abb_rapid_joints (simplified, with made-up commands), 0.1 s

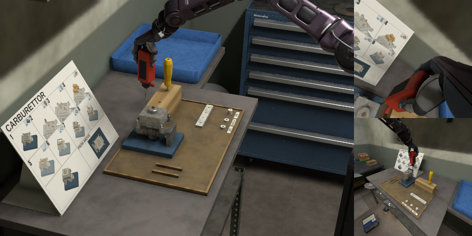R joints 33 121 -95 62 124 -28 37, 39 -779 1188, 1 -1 -100, -10 -100 0, 36, tips 13 13 104, 17 62 105, 4 62 105, -10 61 102, -23 58 92. Torso joints 844. Base. Camera 1508 -36 2002, -78 -34 -53, -40 92 1
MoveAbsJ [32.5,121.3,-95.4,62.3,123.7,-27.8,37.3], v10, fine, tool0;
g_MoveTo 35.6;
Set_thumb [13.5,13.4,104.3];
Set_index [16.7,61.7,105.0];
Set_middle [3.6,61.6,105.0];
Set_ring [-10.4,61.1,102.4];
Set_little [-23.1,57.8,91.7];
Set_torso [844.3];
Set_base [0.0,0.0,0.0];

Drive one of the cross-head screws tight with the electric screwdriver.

MoveAbsJ [30.8,120.7,-95.9,62.0,127.1,-26.9,35.7], v80, fine, tool0;
g_MoveTo 20.8;
Set_thumb [17.4,57.6,85.1];
Set_index [17.2,36.7,96.2];
Set_middle [4.5,48.1,101.0];
Set_ring [-10.4,54.7,100.7];
Set_little [-23.0,57.7,91.7];
